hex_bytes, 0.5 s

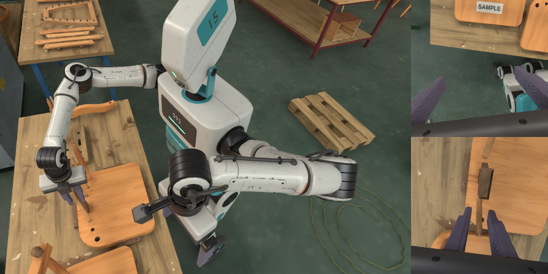R -393 884 450, 0 100 2, 93 -1 38, 30. L 5 592 224, 0 100 0, -62 0 78, 128. Base. Camera 1111, 7 74 67, 100 -9 0

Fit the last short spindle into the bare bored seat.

8387FE40F800800800C4F800800800800800800000800800800
